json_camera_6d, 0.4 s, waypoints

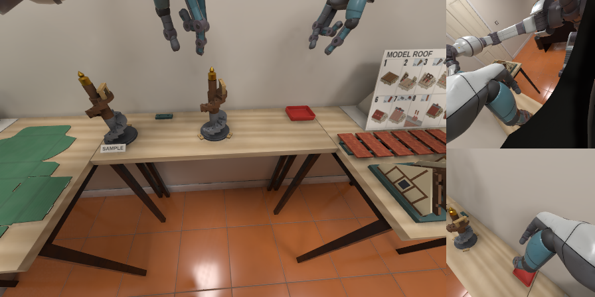R 303 -318 472, -27 74 62, -40 -67 63, 22, tips 21 28 153, 23 88 155, 9 54 93. L -86 -249 368, 2 69 73, -86 -35 36, 34, tips 21 -21 153, 21 -95 155, 9 -54 93. Base. Camera 435, 0 -68 -73
{"right": {"position": [0.303, -0.318, 0.472], "rotation": [-0.878, 0.080, -0.471, -0.397, -0.672, 0.625], "gripper": 0.022, "thumb": [0.021, 0.028, 0.153], "index": [0.023, 0.088, 0.155], "middle": [0.009, 0.054, 0.093]}, "left": {"position": [-0.086, -0.249, 0.368], "rotation": [-0.501, 0.635, -0.587, -0.865, -0.352, 0.358], "gripper": 0.034, "thumb": [0.021, -0.021, 0.153], "index": [0.021, -0.095, 0.155], "middle": [0.009, -0.054, 0.093]}, "base": [0.000, 0.000, 0.000]}

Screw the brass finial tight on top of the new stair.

{"done": true}
